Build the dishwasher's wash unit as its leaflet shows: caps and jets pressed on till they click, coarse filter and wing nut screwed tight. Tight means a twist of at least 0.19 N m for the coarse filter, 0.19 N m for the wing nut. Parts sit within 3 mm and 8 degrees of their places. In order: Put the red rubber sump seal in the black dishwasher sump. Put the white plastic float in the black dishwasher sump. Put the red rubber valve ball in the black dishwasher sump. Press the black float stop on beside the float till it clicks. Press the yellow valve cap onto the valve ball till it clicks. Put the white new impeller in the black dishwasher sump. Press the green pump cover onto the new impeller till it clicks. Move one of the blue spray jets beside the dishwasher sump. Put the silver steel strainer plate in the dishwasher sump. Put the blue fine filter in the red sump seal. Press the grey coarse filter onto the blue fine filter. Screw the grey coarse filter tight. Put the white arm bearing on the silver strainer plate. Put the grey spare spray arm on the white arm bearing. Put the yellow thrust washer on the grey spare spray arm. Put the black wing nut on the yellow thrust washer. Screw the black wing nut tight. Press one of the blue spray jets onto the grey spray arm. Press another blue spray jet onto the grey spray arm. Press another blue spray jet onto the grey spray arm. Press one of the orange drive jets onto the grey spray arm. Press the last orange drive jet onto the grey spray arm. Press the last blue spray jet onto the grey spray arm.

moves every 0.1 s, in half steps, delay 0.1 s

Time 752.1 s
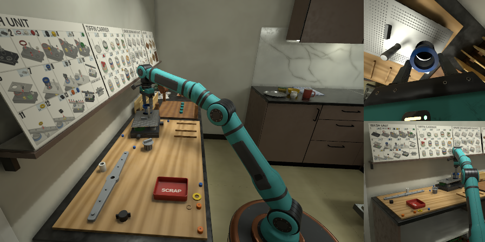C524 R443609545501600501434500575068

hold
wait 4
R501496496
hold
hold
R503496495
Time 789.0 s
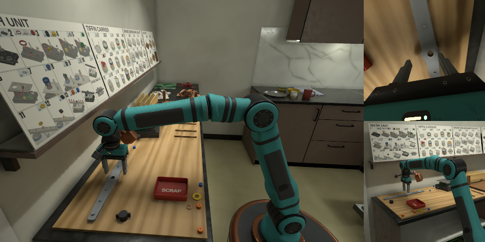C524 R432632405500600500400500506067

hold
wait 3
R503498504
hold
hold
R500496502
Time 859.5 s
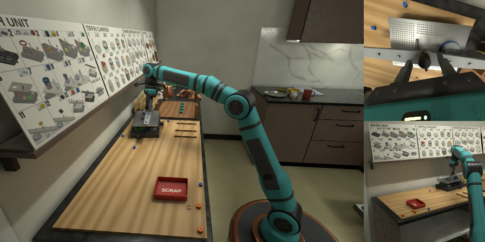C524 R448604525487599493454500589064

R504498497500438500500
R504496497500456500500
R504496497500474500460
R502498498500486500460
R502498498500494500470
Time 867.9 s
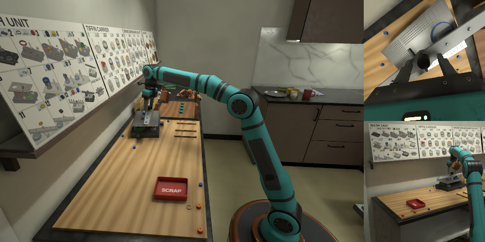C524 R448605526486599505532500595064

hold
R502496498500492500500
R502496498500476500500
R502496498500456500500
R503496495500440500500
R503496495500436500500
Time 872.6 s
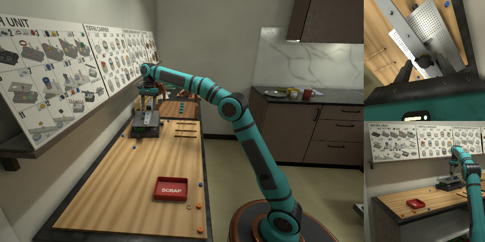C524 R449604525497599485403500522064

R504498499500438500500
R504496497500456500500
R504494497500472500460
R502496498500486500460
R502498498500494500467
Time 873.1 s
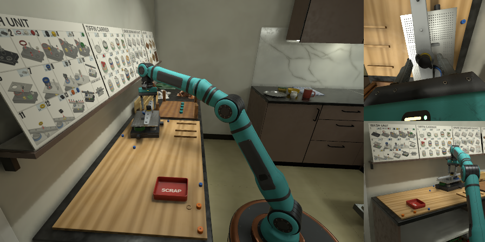C524 R449604525503599485402500479052

hold
hold
hold
R502498498500512500500
R502498498500534500500
R502498498500560500500
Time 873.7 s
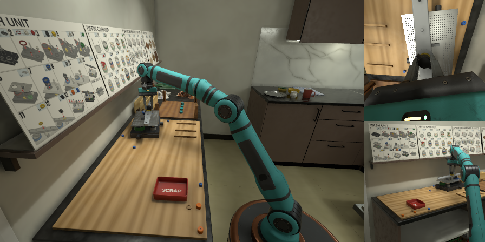C524 R449604525503599485402500480029

R502498498500580500500
R502498498500584500500
R502498498502576500500
R502498498502560500500
R502498498500544500500
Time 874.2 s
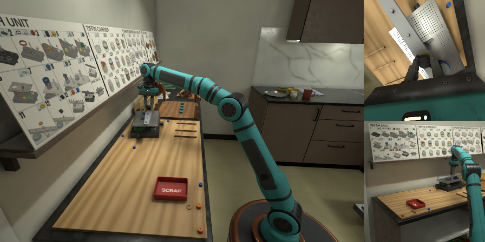C524 R448605525495599486405500530029

R502498498500530500500
hold
hold
hold
hold
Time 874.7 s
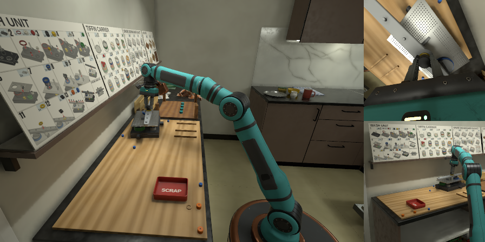C524 R448605525494599487410500544029

R502496498500504500535
hold
R502496498
hold
R504494497
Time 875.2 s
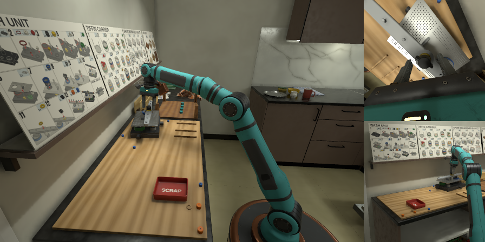C524 R448605525494599487411501545064

R502478498
R501460496
R500450488506496499500
R499454474515490493467
R495470452528482489500
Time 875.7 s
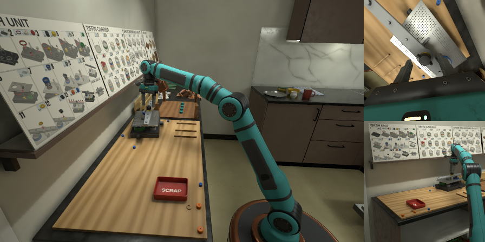C524 R448599524494599488411500545064

R492486432542474484500
R489498415556466482500
R485504403565460480500
R481506396572458483500
R476508392575456486500
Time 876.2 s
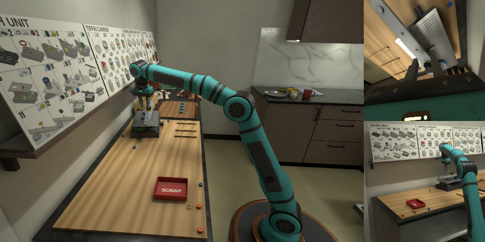C524 R446598512505598517404500528031

R470512392575456490500
R460516391574456495500
R448528402565462500500
R442540417555468502500
R445564441539476503500
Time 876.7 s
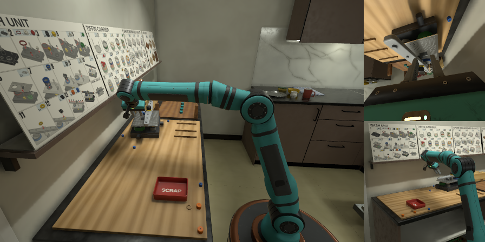C524 R439601491500577564400501499031

R450584462525484504500
R448598483511490502500
R441602499500496502500
R426596517490502500500
R421584533482508499500
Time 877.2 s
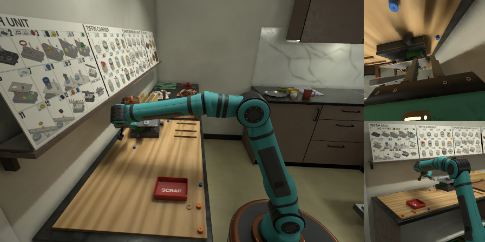C524 R426620484491565576401500487031

R431564547477510498500
R452546551477508498500
R474528547479506498500
R489516539482504499500
R499512539482504499500
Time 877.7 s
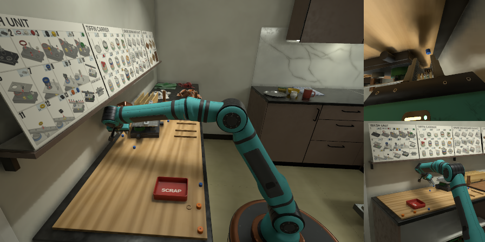C524 R414632493496575566400500493031

R505510538482504499500
R506506533486502501500
R506504523490502500500
R504502513
R503500508496500499500
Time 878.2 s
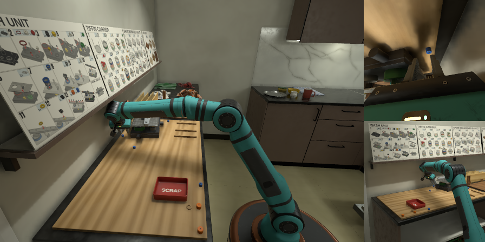C524 R415634500497582558400500495031

R503500504498500500500
hold
hold
hold
R493500495
R484504493
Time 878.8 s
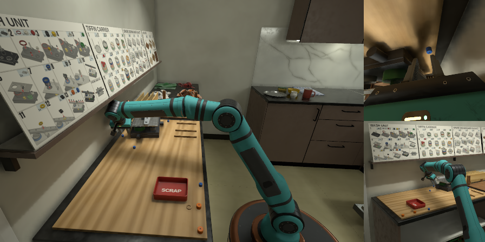C524 R415634501497582557400500495031

R481512493
R481516495
R489516498
R493516497
hold
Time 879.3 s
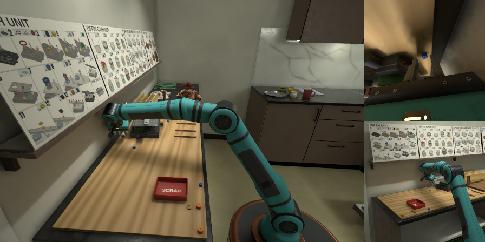C524 R411637500497582557400500495031

R500506498
hold
R502500498500500500476
hold
hold
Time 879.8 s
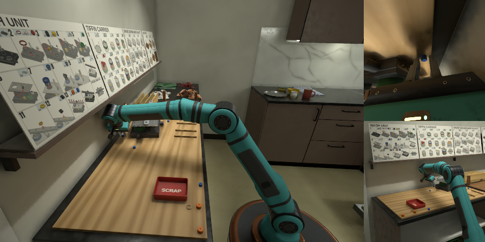C524 R411639500497582557400500495014

hold
R504494499
R504484497
R505470495502500500500
R514460485508498501500
R524456473516494501500
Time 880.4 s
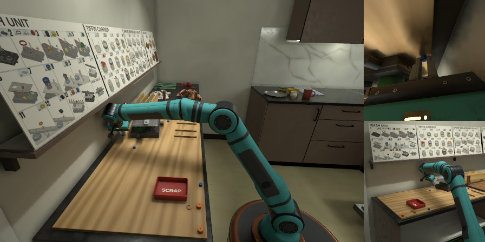C524 R411637499497582557400500495014

R537456457525492504500
R545456447529490503500
R546458449527490503500
R541462458521492502500
R528472473
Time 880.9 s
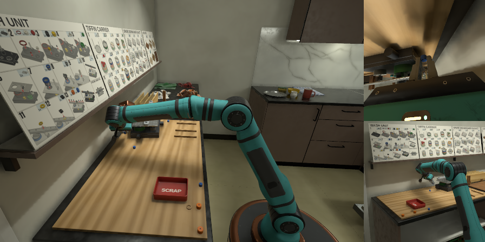C524 R418629492493573568401500490014

hold
hold
hold
hold
R515488491502498502500
R530476484504498501500
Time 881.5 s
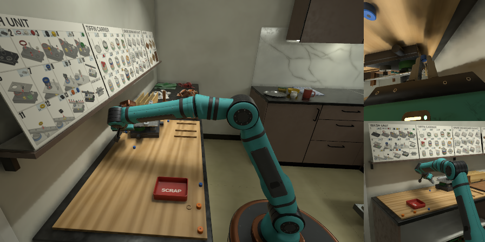C524 R421626489491569572401500488014

R547456481506500501500
R559438487504502501500
R561428509502504500500
R559426534498506500500
R552426562494506499500
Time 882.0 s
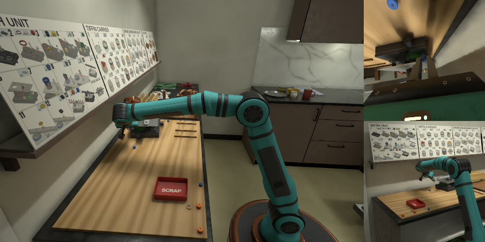C524 R429618487491567574401500488014

R544424584492504499500
R536424597489502498500
R531424604487502498500
R528428609487502498500
R529434613488502500500
